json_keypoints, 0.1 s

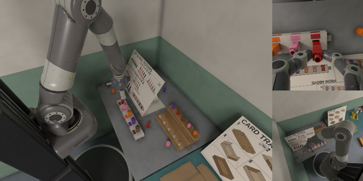R 423 70 117, 3 6 -100, 44 89 7, 17, tips 0 -22 176, 30 108 170, 0 19 178, -30 95 176. Base. Camera 47 -483 831, 47 51 -72, 71 -70 -3
{"arm": {"points": [419.4, 62.5, 236.3, 414.6, 53.0, 115.4, 431.2, 86.3, 117.9], "thumb": [0.0, -21.9, 175.5], "index": [30.3, 108.2, 170.2], "middle": [0.0, 18.7, 177.6], "ring": [-30.3, 94.7, 176.3]}, "base": [0.0, 0.0, 0.000]}

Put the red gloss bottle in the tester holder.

{"arm": {"points": [420.2, 62.7, 234.4, 418.6, 59.3, 113.9, 428.3, 79.6, 115.3], "thumb": [0.0, -13.7, 173.1], "index": [30.3, 108.4, 170.3], "middle": [0.0, 5.3, 172.5], "ring": [-30.3, 94.8, 176.2]}, "base": [0.2, 0.0, 0.000]}
